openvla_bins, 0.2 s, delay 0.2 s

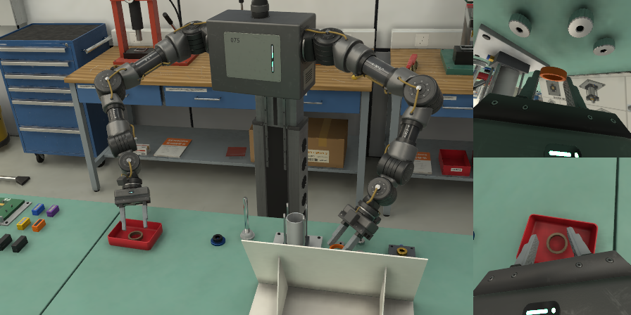R -330 221 1689, 13 95 -28, -99 11 -8, 57. L 295 263 1522, -61 79 5, 44 39 -81, 47. Camera 1018, -6 -88 -47

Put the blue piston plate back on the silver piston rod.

164 125 131 119 123 125 144 112 101 123 128 129 129 86
